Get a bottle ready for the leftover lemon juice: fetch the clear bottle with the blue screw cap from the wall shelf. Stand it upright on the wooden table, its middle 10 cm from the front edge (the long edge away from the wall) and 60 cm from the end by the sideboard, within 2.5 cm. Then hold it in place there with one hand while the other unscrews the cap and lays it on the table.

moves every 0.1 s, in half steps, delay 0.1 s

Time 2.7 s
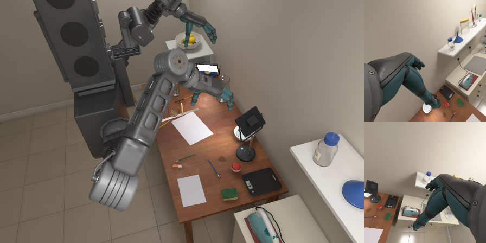C545 R516654429503599516600497498096t515488623i521606624m504606625r487607622e451646348 L509654522513598483402515509096t515512623i521394624m504394625r487393622e443664597

hold
R507502498509508507500
R516508496524522517500
R527514493540538528500
R534522489551552535500
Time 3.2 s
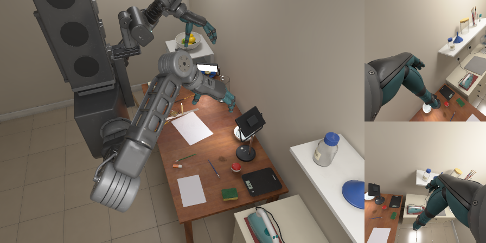C545 R518655429496595532598510483096t515488623i521606624m504606625r487607622e452647347 L509654522513598483402515509096t515512623i521394624m504394625r487393622e443664597

R537526485557560541500
R535530485561564542500
R535530487560566544500
R537530487558566545500
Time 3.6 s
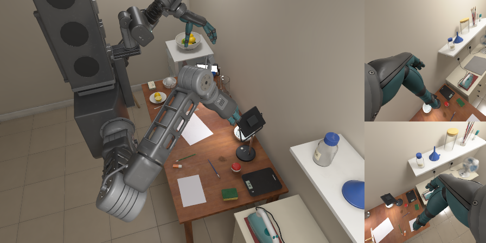C545 R526661427495570571574551456096t515488623i521606624m504606625r487607622e455656343 L509654522513598483402515509096t515512623i521394624m504394625r487393622e443664597

R538530490558564545500
R537528494559564548500
R537526494558562552500
R541526495558560553500
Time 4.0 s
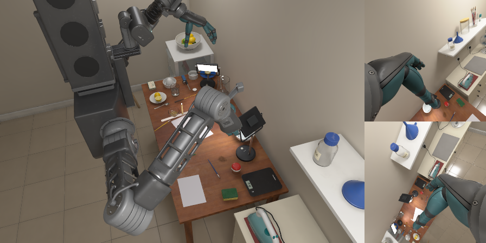C545 R535665426515535592527588462096t515488623i521606624m504606625r487607622e458667340 L509654522513598483402515509096t515512623i521394624m504394625r487393622e443664597

R542524497557558555500
R542522499557556557500
R542522499556552561500
R544522500557550564500
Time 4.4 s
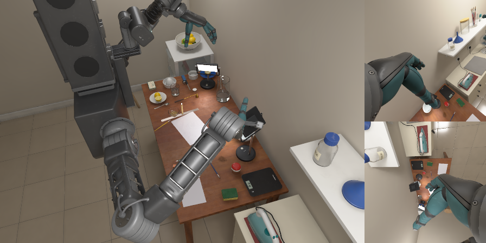C545 R546670426548507588473596507096t515488623i521606624m504606625r487607622e461677338 L509654522513598483402515509096t515512623i521394624m504394625r487393622e443664597

R544520498559548564500
R544522500558544566500
R544522500558542568500
R544520498560540569500
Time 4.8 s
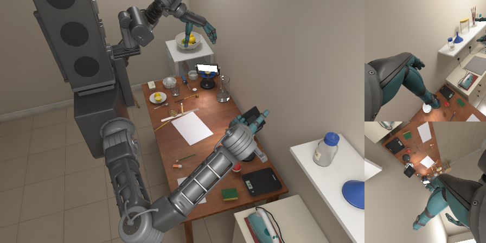C545 R555674425570502572446567551096t515488623i521606624m504606625r487607622e463686338 L509654522513598483402515509096t515512623i521394624m504394625r487393622e443664597

R542520499562536567500e505542504
R542520499562534567500e500534500
R542518499564532568500
R542516499567530566500
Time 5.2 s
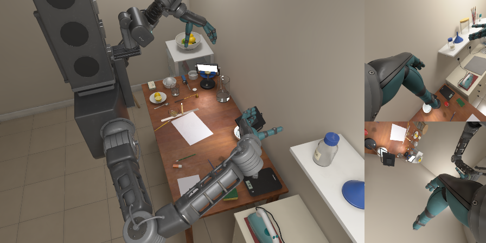C545 R565679424584514553447497585096t515488623i521606624m504606625r487607622e464694339 L509654522513598483402515509096t515512623i521394624m504394625r487393622e443664597

R542516497567530564500
R541518495568530562500
R540518492570528561500
R540518490573528558500
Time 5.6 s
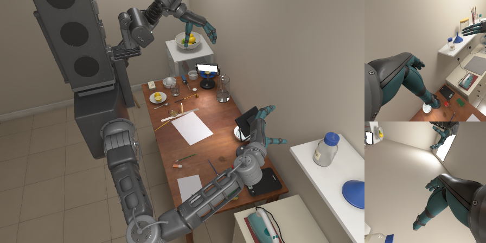C545 R573683423585527545476443579096t515488623i521606624m504606625r487607622e464701339 L509654522513598483402515509096t515512623i521394624m504394625r487393622e443664597

R541518488575530558500
R541520487576530556500
R543522481574532554500
R541524480574534554500
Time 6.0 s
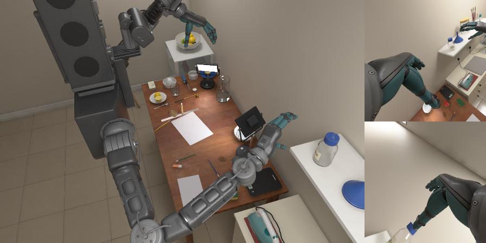C545 R582688420581537545522409536096t515488623i521606624m504606625r487607622e465711342 L509654522513598483402515509096t515512623i521394624m504394625r487393622e443664597

R541526480574536554500
R541528480572536553500e526560540
R542530483572538553500e537558552
R546530484570542553500e551558564
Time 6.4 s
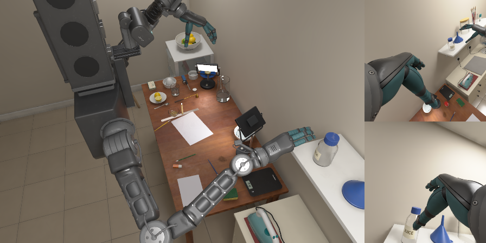C545 R591695416576545546562427470096t515488623i521606624m504606625r487607622e470723350 L509654522513598483402514510096t515512623i521394624m504394625r487393622e443663597

R549534489568544554500
R552530492566546554500
R551528497561548550500
R549528503552550544500
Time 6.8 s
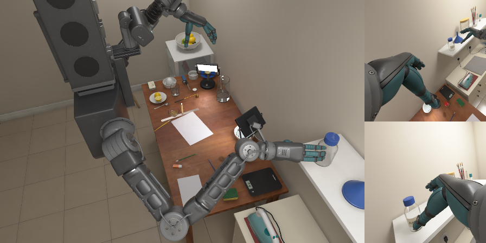C545 R601702415573552544562477425096t515488623i521606624m504606625r487607622e485734369 L509654522513598483402515509096t515512623i521394624m504394625r487393622e443664597

R546528507540548534500e571496595
R539524509527544522500
R525516507515530513500
R509508505507514506500
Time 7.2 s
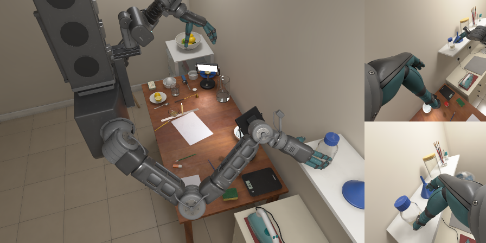C545 R608706417575556535542500409096t515488623i521606624m504606625r487607622e497733386 L509654522513598483402515509096t515512623i521394624m504394625r487393622e443664597

hold
R501500498
hold
R506510508
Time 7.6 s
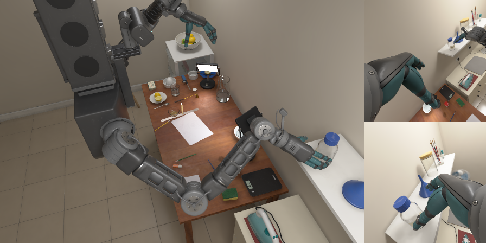C545 R608706417576556534541501409096t515488623i521606624m504606625r487607622e497732387 L509654522513598483402515509096t515512623i521394624m504394625r487393622e443664597

R516526523t500501500i500499500m500499500r500499500
R534540534t500505501i500495501m500495500r500495500
R551544533i500494501
R556544528t500505501m500495500r500495500
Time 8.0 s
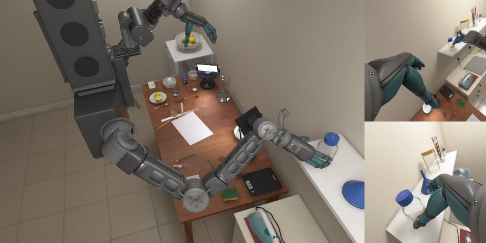C545 R615714422575556534541501409094t515492624i521601625m504602625r488602622e499733392 L509654522513598483402515509096t515512623i521394624m504394625r487393622e443664597

R552538523t500506501i500497501m500499500
R543530518t500512502i500494501m500498500
R533522515t499500500i500499500e512486518
R520516510t500496499i500502499
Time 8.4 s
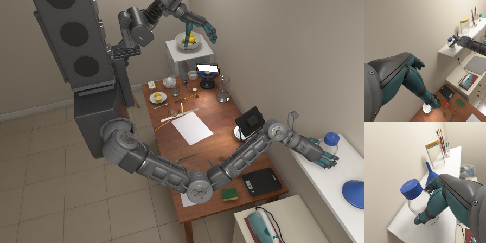C545 R624721427575556534541500409082t515500625i521595626m504600625r488600622e502731398 L509654522513598483402515510096t515512623i521394624m504394625r487393622e443664597

R510506503m500499500
hold
Rt500501500i500498500m500499500r500499500
Rt500506500i500494500m500495500r500495500
hold
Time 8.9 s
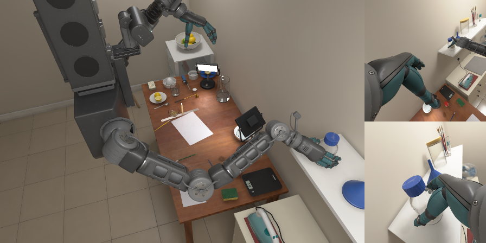C545 R625721427575556534541500409087t515496624i521597625m504599625r488599622e503730399 L509654522513598483402515509096t515512623i521394624m504394625r487393622e443664597

Rt500505500i500495500m500495500r500495500
Rt500505500i500494500m500495500r500495500
Rt500506500i500494500m500495500r500495500
Rt500505500i500494500m500495500r500495500
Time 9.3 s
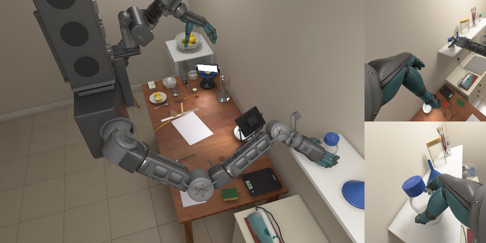C545 R625721427575556534541500409072t515503624i521589625m504592625r488592622e503730399 L509654522513598483402515509096t515512623i521394624m504394625r487393622e443664597

Rt500505500i500494500m500495500r500495500
Rt500499500i500495500m500495500r500495500
Rt500499500i500499500m500495500r500495500
Rt500514500i500493500m500497500r500494500
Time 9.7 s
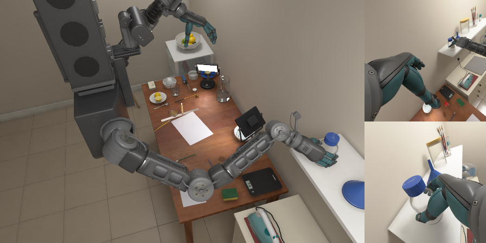C545 R625722427575556534541500409066t515504624i521584625m504586625r488586622e503730399 L509654522513598483402515509096t515512623i521394624m504394625r487393622e443664597

Rt502539494i500482498m500493499
Rt505557483i499471494m500486497
Rt505558480i499468493m500484497r500491499
Rt505557479i499465492m500480496
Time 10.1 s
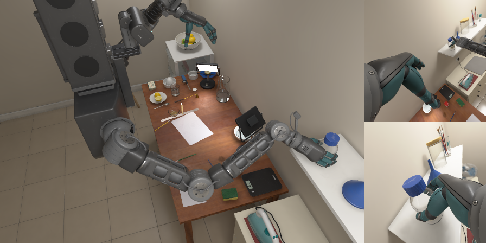C545 R625721427575556534541500409060t516509624i521584625m504586625r487584622e503730399 L509654522513598483402515509096t515512623i521394624m504394625r487393622e443664597

Ri499464491
Rr501490499
Ri500464491
R495490503 L501502498
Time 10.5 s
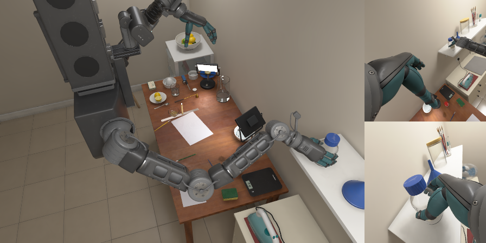C545 R625721427576556534541500409060t517510625i520584625m503586625r487583622e503730399 L509654522513598483402515509096t515512623i521394624m504394625r487393622e443664597

R487472509 L499506498501498504500
R466456524t502556479 L500512494500496508500
R443454540 L498516491499494510500
R425468554 L499522489501494513500
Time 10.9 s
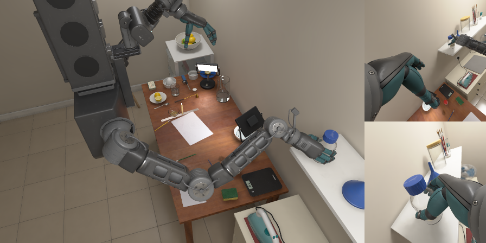C545 R618714432576556534541500409060t517510625i521584625m503586625r487583622e502731399 L509656521508598483401510507096t515512623i521394624m504394625r487393622e444663596

R416480562 L499522489501494513500
R411492565500498500500e482528503 L499522489501492513500
R411502565500494500500e481528501 L497524489501492511500
R412508563498490499500e477530500 L497524489501492511500
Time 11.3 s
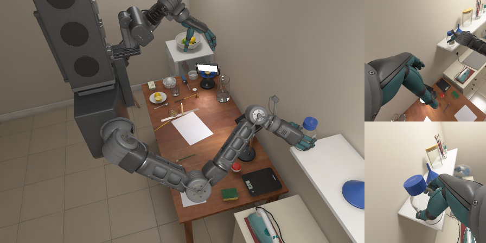C545 R600712444575556535542500409060t516510625i521584625m503586625r487583622e498737400 L508661518500599484400501502096t515512623i521394624m504394625r487393622e447663594

R412512563500484500500t502556479m501480496e475532499 L497524489501492513500
R412516563499482502500e473532499 L497524489503492513500
R414520561499480502500e473530499 L497524489503490511500
R414522561500480500500e471530498 L499524489501490511500
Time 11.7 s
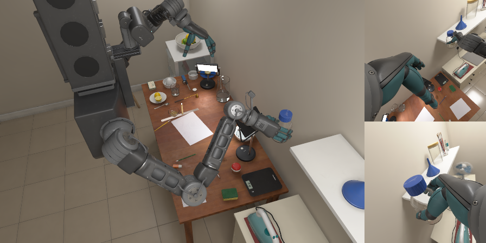C545 R582715458570556543552500415060t515510624i521583625m504586625r487584622e493744400 L507666516493599485400492495096t515512623i521394624m504394625r487393622e449662592

R415528559498480499500e469530498 L499526487501492511500
R415532559498482501500e469528500 L497524487501492511500
R417534558499482502500e468528502 L497524489501490511500
R417538558499480502500e467528499 L497528489501490511500e507494491
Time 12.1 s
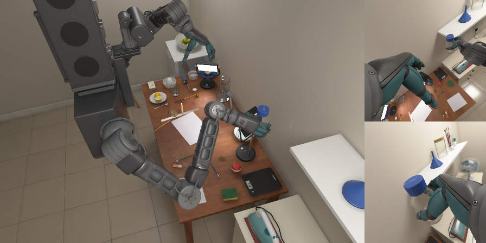C545 R566721469565557551562499422060t515510624i521583625m504586625r487584622e486750400 L506671514486598485402485489096t515512623i521394624m504394625r487393622e452662590

R418540556499480502500e466528497 L497528487503490511500e498484491
R418542554500480500500e466526497 L497528489504490509500e498482491
R421546553500482500500e464524494 L497528489502490509500e505490491
R421550551499482502500e464522494 L497530489502488509500
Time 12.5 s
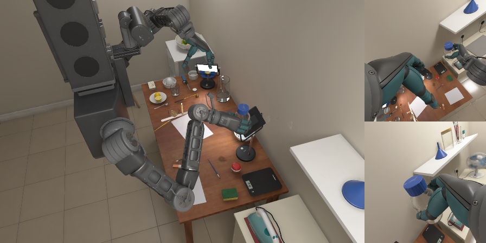C545 R548729481557557560573500431060t515510624i521583625m504586625r487584622e479756399 L505677511480597486404478482096t515512623i521394624m504394625r487393622e452660588

R422552549499480502500e463522492 L497528489504488507500
R421556546499480502500e461522489 L495528488504490507500e508494488
R421556544500482500500e462518487 L496528486504490509500e501484488
R423558545500482500500e464516488 L497530489504488507500e501482488
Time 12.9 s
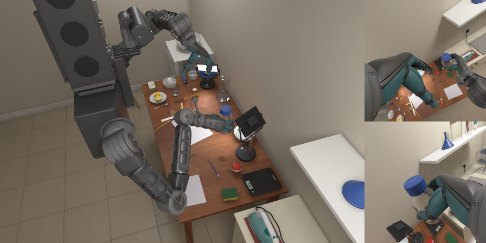C545 R529742493547557567582500443060t515510624i521583625m504586625r487584622e471760397 L504684509474596486408471472096t515512623i521394624m504394625r487393622e453658586

R424560541499480502500e464514488 L497534489505486505500e505492489
R423562539499480502500e464512486 L497534489505486504500
R423562537500482500500e464510486 L497534489505488504500
R424564535500482500500e466508486 L497534489503488505500
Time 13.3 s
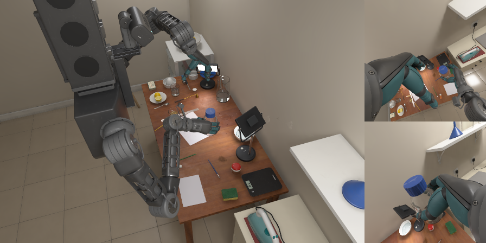C545 R514753501538558572588500453060t515510624i521583625m504586625r487584622e463763394 L503690506472595487412470464096t515512623i521394624m504394625r487393622e455657583

R424564533498482501500e468508487 L497534489503488505500e508496488
R432558529498482501500e474506491 L498528491505488504500e502486486
R441548525500484500500e477504492 L498520493504492501500e499482489
R463532515e485502494 L499512496502496501500e498488493
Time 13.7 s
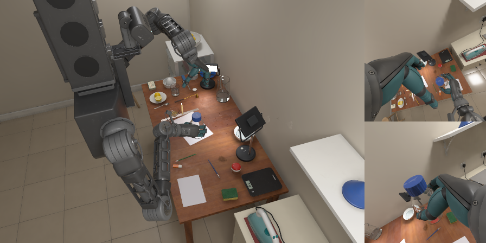C545 R497767508528558576594500466060t515510624i521583625m504586625r487584622e457764392 L502697504471595487417468455096t515512623i521394624m504394625r487393622e456655581

R484514506
R498500501499498502500
hold
hold
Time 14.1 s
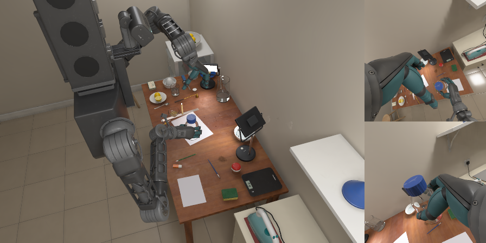C545 R494769509526558577595500468060t515510624i521583625m504586625r487584622e456764392 L502697504471595488417468454096t515512623i521394624m504394625r487393622e456654580

hold
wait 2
R502498501
hold
hold
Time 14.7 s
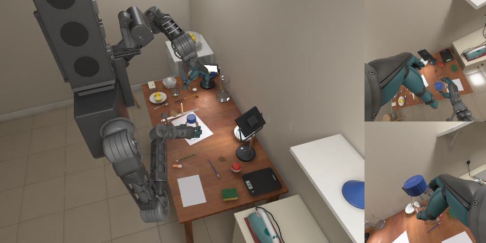C545 R495769509526558577595500468060t515510624i521583625m504586625r487584622e457764392 L502697504471595488417468454096t515512623i521394624m504394625r487393622e456654581

hold
B500501501
B500508506
B500520514
B500533524
B501545533
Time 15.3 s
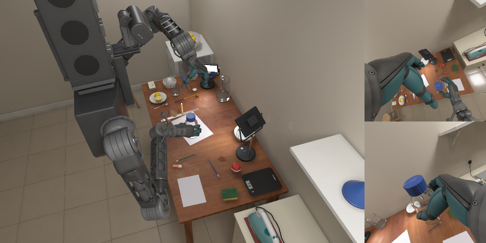C545 R491769519523558578596500471060t515510624i521583625m504586625r487584622e457764401 L499697515471595486419468451096t515512623i521394624m504394625r487393622e450654589

B502555539
B504561544
B506564546
B508563546
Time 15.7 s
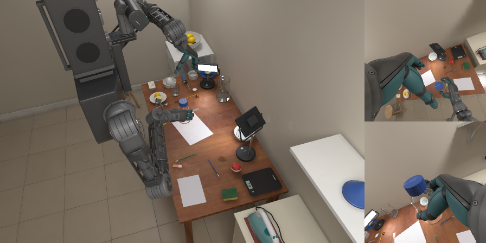C545 R479769554513558580599500484060t515510624i521583625m504586625r487584622e460764432 L487697550473595483425468442096t515512623i521394624m504394625r487393622e429654618

B510559543
B511552539
B510543533
B508532524
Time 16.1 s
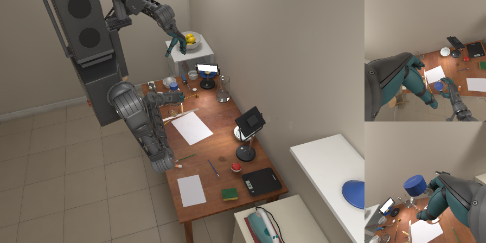C545 R467769582505558581600500494060t515510624i521583625m504586625r487584622e461764462 L476697580475595480432468434096t515512623i521394624m504394625r487393622e409654643

B505519514
hold
hold
hold
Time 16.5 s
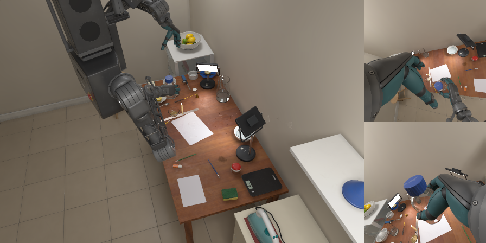C545 R462769592502558581600500498060t515510624i521583625m504586625r487584622e461764469 L471697589476595479434468432096t515512623i521394624m504394625r487393622e404654648

hold
hold
hold
R500502500 L500502500
R500508500e500510500 L500510500e500510500
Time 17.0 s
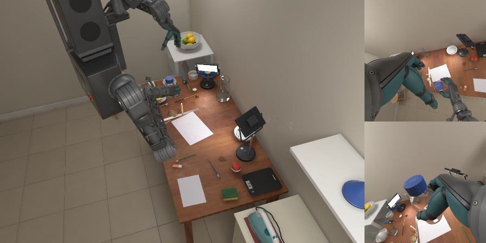C545 R463769591502558581600500498060t515510624i521583625m504586625r487584622e461764468 L471697589476595479434468432096t515512623i521394624m504394625r487393622e404654648

R500518500e500520500 L500520500e500520500
R500528500e500530500 L500528500e500530500
R500534500e500536500 L500534500e500536500
R500542500e500542500 L500544500e500542500
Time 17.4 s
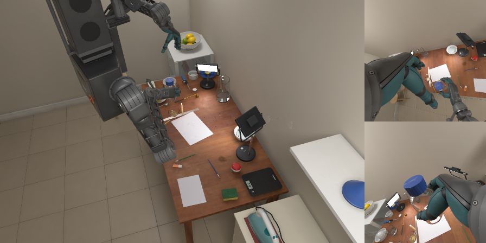C545 R463775592502558581600500498060t515510624i521583625m504586625r487584622e461770468 L471703589476595479434468432096t515512623i521394624m504394625r487393622e405660648

R500550500e499544497 L500552500e499546502
R500552500e499544497 L500552500e501548503
R501548498e499542497 L500548500e502546501
R501542498e498542499 L500542500e500542500
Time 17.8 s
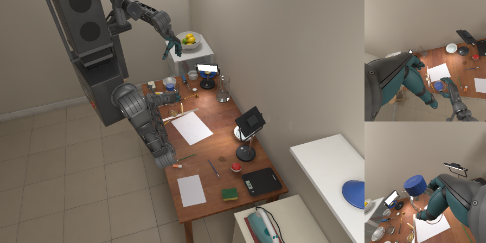C545 R463786591502558581600500498060t515510624i521583625m504586625r487584622e461779468 L471714589476595479434468432096t515512623i521394624m504394625r487393622e405670648

R500538500e500542500 L500538500e500540500
R500538500e501542503 L500540500e500540500
R500540500e500542500 L500542500e500542500
R500540500e500542500 L500542500e500542500
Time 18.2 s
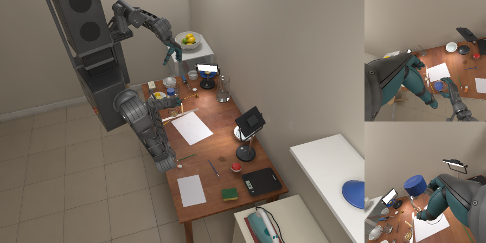C545 R463795591502558581600500498060t515510624i521583625m504586625r487584622e461788468 L471724589476595479434468432096t515512623i521394624m504394625r487393622e405679648

R500538500e500542500 L500538500e500540500
R500540500e500542500 L500542500e500542500
R500540500e500542500 L500542500e500542500
R500540500e502542501 L500540500e500542500
